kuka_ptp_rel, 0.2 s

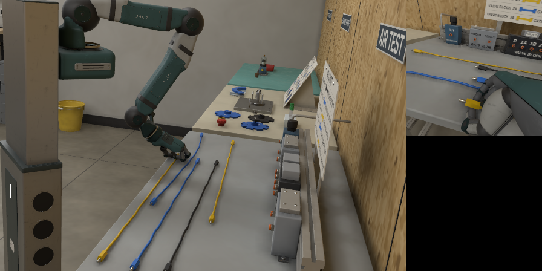R joints 17 85 128 -80 47, 400 -70 -4, 43 33 -84, 60 -80 -1, 8, tips 18 30 106, 18 63 107, 6 43 74. Torso joints 857. Base. Camera -503 -1451 582, 57 77 -28, 82 -57 9

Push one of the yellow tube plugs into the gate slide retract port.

PTP_REL {A1 0.00, A2 -0.01, A3 0.05, A4 -0.06, A5 0.00}
GRIP(6.4)
SET_thumb({thumb_x 0.5, thumb_y 5.1, thumb_z 0.5})
SET_index({index_x 0.4, index_y -4.6, index_z -0.1})
